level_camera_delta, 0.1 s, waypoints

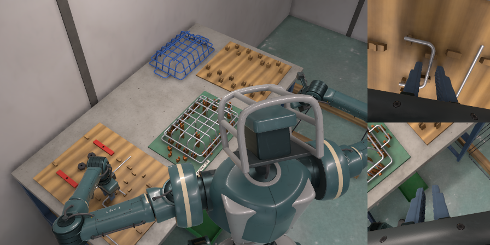R 402 1105 1006, -22 87 45, 90 0 43, 14. L -327 1256 692, 0 100 0, -79 0 62, 24. Base. Camera 1290, -2 77 64, 100 3 0

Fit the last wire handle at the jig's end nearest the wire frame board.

R499500500500501500500 L500507500500500500500 B500500500
